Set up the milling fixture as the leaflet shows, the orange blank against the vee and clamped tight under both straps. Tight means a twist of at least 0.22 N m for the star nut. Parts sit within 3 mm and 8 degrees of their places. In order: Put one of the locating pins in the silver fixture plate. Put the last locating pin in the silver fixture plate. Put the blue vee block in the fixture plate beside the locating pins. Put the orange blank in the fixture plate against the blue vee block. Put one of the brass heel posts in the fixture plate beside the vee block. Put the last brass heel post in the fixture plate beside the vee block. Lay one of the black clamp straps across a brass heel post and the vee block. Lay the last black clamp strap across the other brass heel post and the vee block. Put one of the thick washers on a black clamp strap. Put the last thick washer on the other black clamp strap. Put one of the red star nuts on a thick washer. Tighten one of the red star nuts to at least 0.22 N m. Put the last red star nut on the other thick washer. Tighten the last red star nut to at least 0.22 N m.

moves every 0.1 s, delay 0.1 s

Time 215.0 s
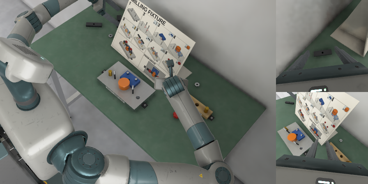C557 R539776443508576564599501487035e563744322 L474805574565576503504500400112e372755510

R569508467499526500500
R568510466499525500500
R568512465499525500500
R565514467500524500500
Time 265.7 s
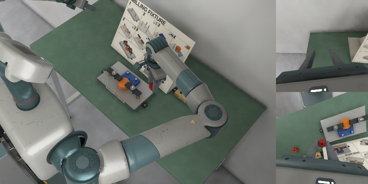C557 R513782444500600499458500591034e554718372 L436778565536577553582500443060e331710506

R439493537501474500500
R439496537501473500500
R440497537501474500500
R440499537501474500500
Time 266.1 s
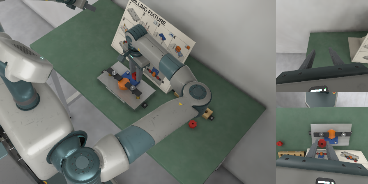C557 R493781456500600500433500575034e542716390 L436778565536577553582500443060e331710506

R443500535501475501500
R452507528501479501500
R465514520501485500500
R480520511501491500500
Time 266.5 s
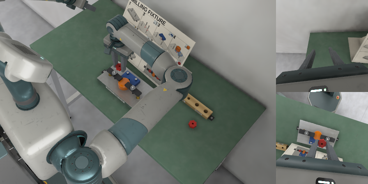C557 R476782468500600500416500554034e529717402 L436778565536577553582500443060e331710506

R491520504
R497514500
hold
hold
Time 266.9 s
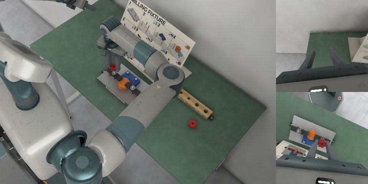C557 R472788470500600500413500550034e527720404 L436778565536577553582500443060e331710506

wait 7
R500499499
hold
hold
R500501499
R501502498500500499500
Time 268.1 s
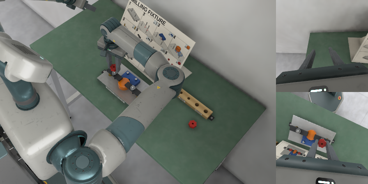C557 R472788470500600500413500550034e527720404 L436778565536577553582500443060e331710506

R501504498
R500504498
R500504499
R500504499
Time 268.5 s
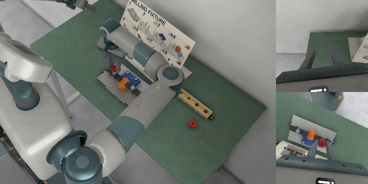C557 R472790470500600500413500550034e526721404 L436778565536577553582500443060e331710506

R500505499
R500506498
R500506498500500500500
R500506498
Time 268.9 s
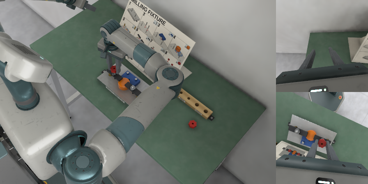C557 R472792470500600500413500550034e526722404 L436778565536577553582500443060e331710506

hold
hold
hold
R500500498500522500500
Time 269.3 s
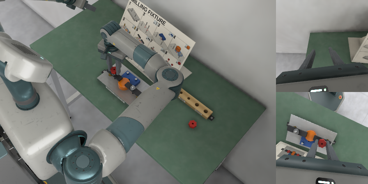C557 R472793470500600500413500550034e526723404 L436778565536577553582500443060e331710506

R500500498500544500500
R500500498500562500500
R500500499500568500500
R500500499500570500500
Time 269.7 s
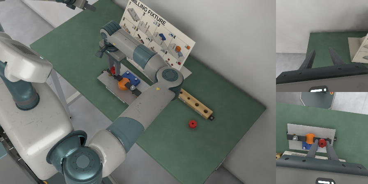C557 R472793470500600500444500583034e526724404 L436778565536577553582500443060e331710506

R500500499500571500500
R500500499500571500500
R500500499500571500500
R500500499500571500500
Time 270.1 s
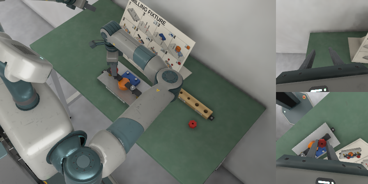C557 R472793470500600500519500598034e526726404 L436778565536577553582500443060e331710506

R500500499500571500500
R500500499500571500500e497514499
R500500499500571500500
R500500499500571500500
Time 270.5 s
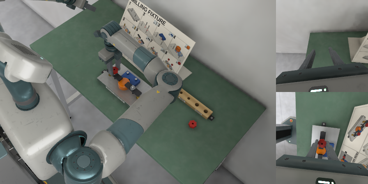C557 R472793470500600500583500556034e525730403 L436778565536577553582500443060e331710506

R500500499500571500500
R500500499500571500500
R500500499500571500500
R500500499500571500500
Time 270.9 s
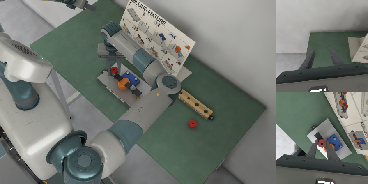C557 R472793470499600500598501480034e525734403 L436778565536577553582500443060e331710506

R500500499500571499500e493515501
R500500499500571499500
R500500499500571499500
R501500499500570500500
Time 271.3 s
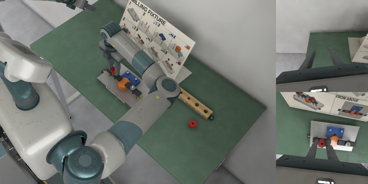C557 R472793470500600500555500416034e523738403 L436778565536577553582500443060e331710506

R501500499500570500500
R501500499500571500500e489519501
R501500499500568499500
R501500499500549500500
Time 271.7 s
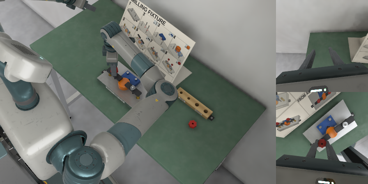C557 R472793470500600500480500402034e521744402 L436778565536577553582500443060e331710506

R501499499500528500500
hold
hold
hold
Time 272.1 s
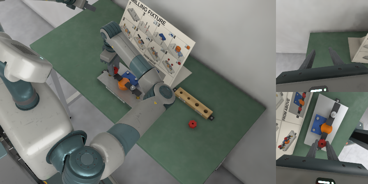C557 R472793470500600500449500414034e520746402 L436778565536577553582500443060e331710506

hold
R501500499500499500512
hold
hold
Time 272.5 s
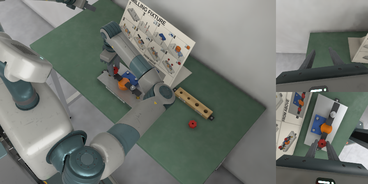C557 R472793470500600500449500414046e520746402 L436778565536577553582500443060e331710506

R499499498500500500500
R499498498500488500500e504486503
R499498498500466500500e512464505
R500498499500445500500
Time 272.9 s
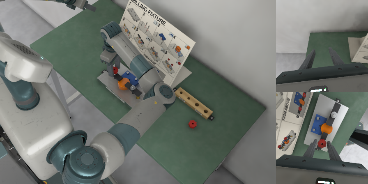C557 R472793470500600500459500409046e521742402 L436778565536577553582500443060e331710506

R501499499500432500500
R500499499500427500500
R500498498500426500500
R499498498500426500500
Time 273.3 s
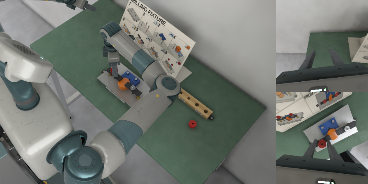C557 R472793470500600500534500406046e524733403 L436778565536577553582500443060e331710506

R500498498500426501500
R499499499500426501500
R500499499500425501500
R500499499500425500500
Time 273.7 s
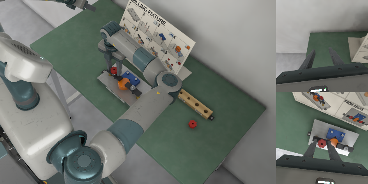C557 R472793470500600500592500462046e525729403 L436778565536577553582500443060e331710506

R500499498500425500500
R500499498501426500500
R499499498500426501500
R500499498500426501500
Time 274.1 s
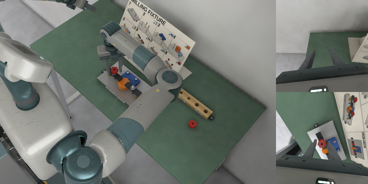C557 R472793470500600500591500542046e526725404 L436778565536577553582500443060e331710506

R500498499500426500500
R500499499500426500500
R500499499500426500500
R500499499500426500500
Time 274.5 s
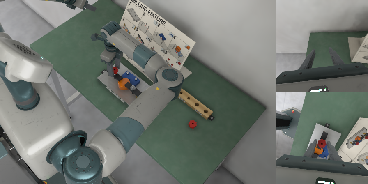C557 R472793470500600500530500595046e526723404 L436778565536577553582500443060e331710506

R500499498500425500500
R500499498500425500500
R500499498500425500500
R500498499500426500500
